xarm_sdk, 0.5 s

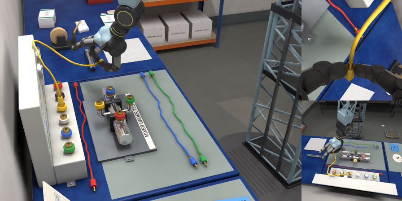R 691 -228 916, 30 -47 -83, 48 -68 56, 9, tips 0 -19 157, 30 99 175, 0 13 160, -30 105 173. Base. Camera 998 957 1574, -33 -75 -57, -91 40 0
arm.set_servo_cartesian([690.9, -228.4, 916.1, 145.8, 1.2, 34.3])
arm.set_gripper_position(50)
arm.move_thumb(0.0, -19.4, 157.5)
arm.move_index(30.3, 98.7, 174.7)
arm.move_middle(0.0, 12.8, 159.8)
arm.move_ring(-30.3, 104.6, 172.5)
base.move(0.0, 0.0, 0.0)

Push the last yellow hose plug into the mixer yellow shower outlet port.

arm.set_servo_cartesian([718.2, -148.9, 948.7, 140.5, -15.3, 50.7])
arm.set_gripper_position(0)
arm.move_thumb(0.0, 4.6, 141.5)
arm.move_index(30.3, 95.5, 175.8)
arm.move_middle(0.0, -21.2, 133.8)
arm.move_ring(-30.3, 107.5, 170.8)
base.move(-0.1, 0.0, 0.0)
